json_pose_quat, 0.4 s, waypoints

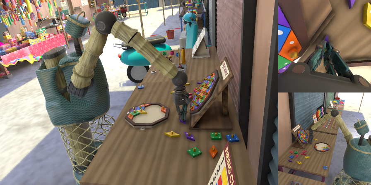R 714 -448 35, -1 0 -100, -98 -21 1, 6. Base. Camera 621 -1534 707, -11 91 -41, 99 5 -15
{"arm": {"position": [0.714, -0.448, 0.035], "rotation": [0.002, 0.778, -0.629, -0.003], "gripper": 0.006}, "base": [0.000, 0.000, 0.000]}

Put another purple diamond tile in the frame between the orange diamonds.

{"arm": {"position": [0.693, -0.429, 0.075], "rotation": [0.001, 0.811, -0.586, -0.004], "gripper": 0.000}, "base": [0.000, 0.000, -0.001]}
